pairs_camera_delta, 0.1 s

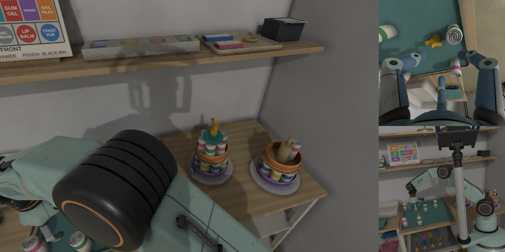R -397 285 541, -6 70 72, -57 57 -59, 71, tips 0 -44 146, 38 22 146, -38 22 146. Base. Camera 730, 0 -78 -63

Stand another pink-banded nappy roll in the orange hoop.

position x=-58 y=+21 z=-9 rotation rx=+0.5 ry=-2.3 rz=-1.2 grip=+1 thumb thumb_x=+0 thumb_y=-1 thumb_z=+0 index index_x=+1 index_y=+0 index_z=+0 middle middle_x=+0 middle_y=+1 middle_z=+0
